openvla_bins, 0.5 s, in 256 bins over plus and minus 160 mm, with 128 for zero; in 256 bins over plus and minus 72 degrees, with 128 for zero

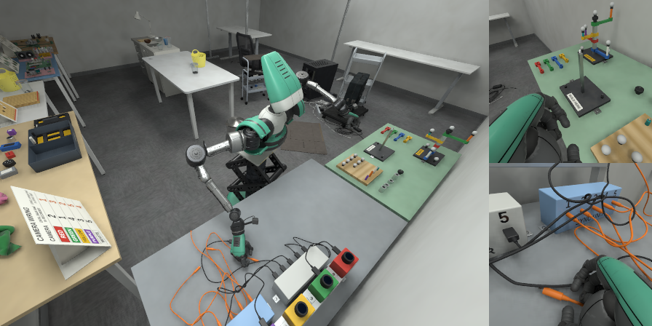R 26 447 948, 46 75 48, -32 64 -70, 11, tips 18 28 106, 18 66 108, 6 44 74, -10 40 66, -21 39 60. L 752 -229 1399, 21 94 28, -88 30 -36, 14, tips 17 -27 107, 17 -68 108, 6 -43 74, -10 -40 66, -21 -39 59. Base. Camera 1748, 2 -74 -68

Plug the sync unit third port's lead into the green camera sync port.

128 129 129 128 128 128 31 128 128 128 128 128 128 128 128 128 128 128 128 128 128 128 128 128 128 128 128 128 36 128 128 128 128 128 128 128 128 128 128 128 128 128 128 128 128 128 128
